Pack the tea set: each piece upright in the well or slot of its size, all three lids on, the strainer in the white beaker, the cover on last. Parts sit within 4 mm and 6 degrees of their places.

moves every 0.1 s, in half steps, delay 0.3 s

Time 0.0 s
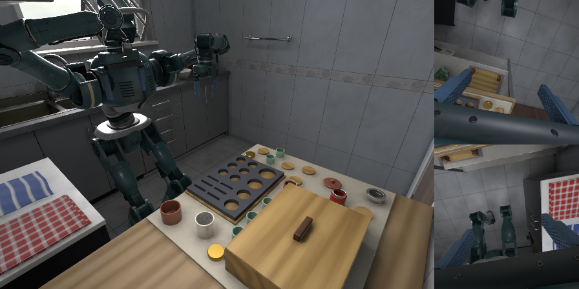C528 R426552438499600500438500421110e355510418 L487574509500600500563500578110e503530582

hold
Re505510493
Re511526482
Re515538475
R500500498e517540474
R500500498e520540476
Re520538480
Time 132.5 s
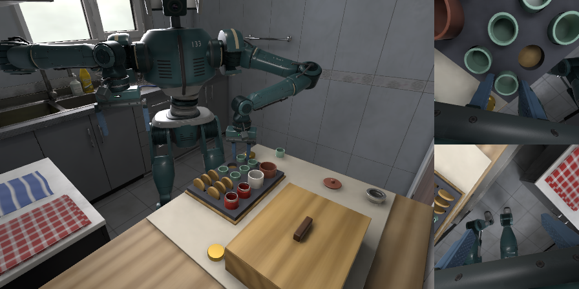C528 R432572411500600501403500476110e358519425 L520619447500600500402500521042e586548480

L583478498500474502500
L585490506500474502505
L583498516500472500500
L577502528500472500500
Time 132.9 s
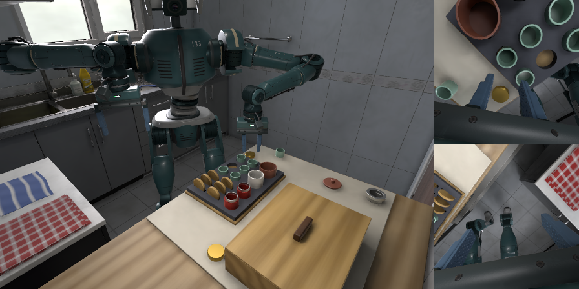C528 R432572411500600501403500476110e358519425 L534611446500600500400500507045e592541493

L573506537500472500500
L568512544500474500500
L561518551502476500500
L548524548502480498500
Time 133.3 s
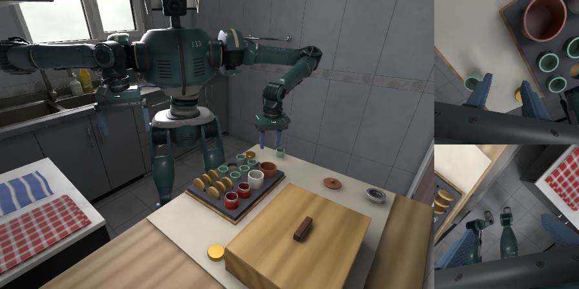C528 R432572411500600501403500476110e358519425 L551611452499600499401499486047e595537511

L529528533500486498500
L516526517500492500500
L505514507
hold
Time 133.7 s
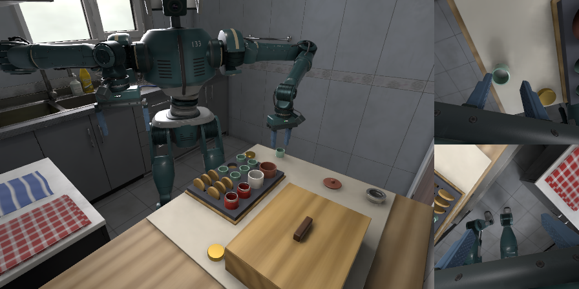C528 R432572411500600501403500476110e358519425 L562616461500600500404500471047e594534524

hold
hold
L500508498
L500518498500500498500
L500526500
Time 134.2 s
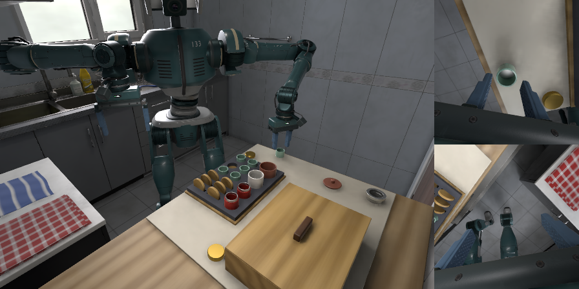C528 R432572411500600501403500476110e358519425 L562618462499600500405500470047e594534525

L500528500
L502520500
L502510500
hold
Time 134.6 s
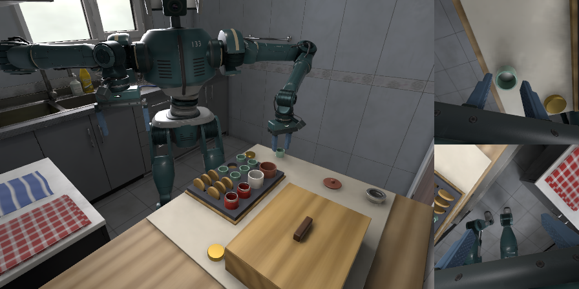C528 R432572411500600501403500476110e358519425 L562622462500600500405500470047e594535522

hold
L498500500500500500483
hold
hold
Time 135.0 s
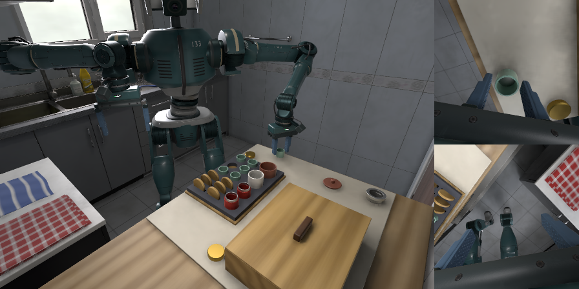C528 R432572411500600501403500476110e358519425 L562624462500600500405500470047e594536522

hold
L500496500
L497478495500502500493
L489458488500506500504
